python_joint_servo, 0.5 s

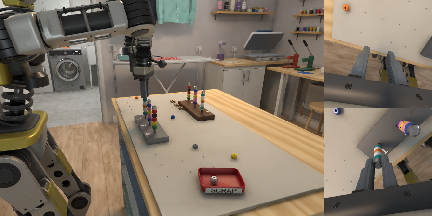R joints 101 2 -109 84 -77 73 111, 420 54 957, 0 0 -100, -55 -84 0, 15. L joints 98 64 -94 108 -85 92 -131, 418 294 1017, 0 0 -100, 9 -100 0, 30. Torso joints 439. Base. Camera 228 -818 1213, 28 90 -33, 96 -29 0
right.servo_j([1.759, 0.036, -1.894, 1.463, -1.338, 1.280, 1.940])
right.gripper.move(0.015)
left.servo_j([1.717, 1.113, -1.643, 1.885, -1.491, 1.609, -2.279])
left.gripper.move(0.030)
torso.move(0.439)
base.move(0.000, 0.000, 0.000)

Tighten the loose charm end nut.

right.servo_j([1.830, 0.013, -1.977, 1.466, -1.250, 1.210, 2.899])
right.gripper.move(0.025)
left.servo_j([1.718, 1.112, -1.642, 1.885, -1.490, 1.611, -2.279])
